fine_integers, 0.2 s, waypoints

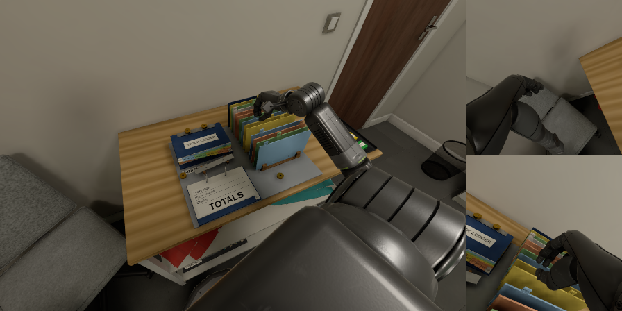R 431 -470 222, 30 3 -95, 93 -25 28, 7, tips 15 35 124, 24 58 125, 6 58 126, -10 41 66, -22 39 60. L 525 172 441, 0 0 -100, -100 0 0, 96, tips 15 12 123, 21 -106 124, 4 -106 125, -13 -107 122, -28 -104 102. Base. Head -38 50. Camera 53 -49 662, 50 -40 -77, -62 -79 0
43119,-46986,22204,23330,18142,3868,732,1492,3545,12379,2371,5752,12517,641,5801,12567,-1020,4055,6572,-2159,3942,5982,52472,17217,44095,22215,-22205,-3,9600,1509,1200,12309,2107,-10566,12423,400,-10620,12530,-1251,-10689,12154,-2812,-10439,10221,0,0,0,-6642,8732

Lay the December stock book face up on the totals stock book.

39626,-51369,21657,23219,17979,3524,759,1488,3524,12384,2370,5758,12516,639,5794,12569,-1025,4061,6563,-2131,3943,5999,52451,17207,44110,22218,-22203,-3,9600,1509,1200,12309,2107,-10566,12423,400,-10620,12530,-1251,-10689,12154,-2812,-10439,10221,-4,-18,0,-6636,8728
